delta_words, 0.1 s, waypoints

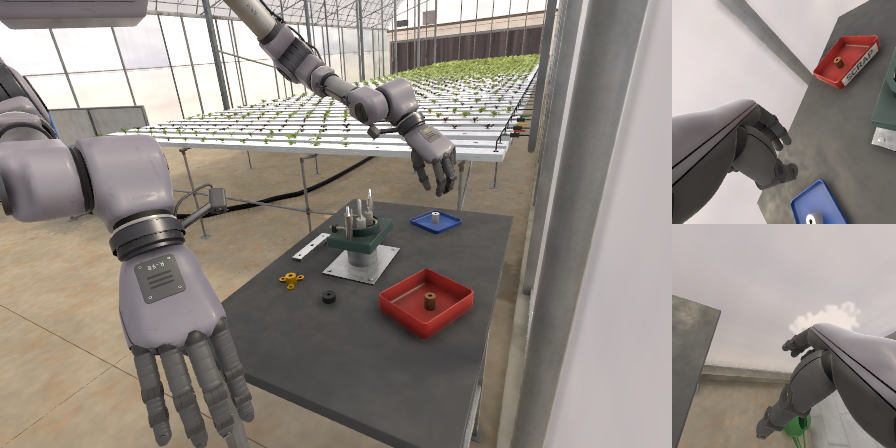R -147 279 269, 0 100 0, 56 0 -83, 96, tips 15 -12 123, 26 105 124, 5 106 125, -16 106 122, -40 102 103. L 201 277 776, 19 98 10, -50 0 86, 27, tips 15 -26 124, 22 -68 125, 5 -68 126, -11 -40 66, -27 -37 59. Camera 412, -3 41 91, 100 8 0

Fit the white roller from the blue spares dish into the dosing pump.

R right 0 cw 1 L right 11 down 13 away 41 tipnear 2 ccw 14 tipright 2 open 1t500500500i500500500m500500500r500500499l500500500
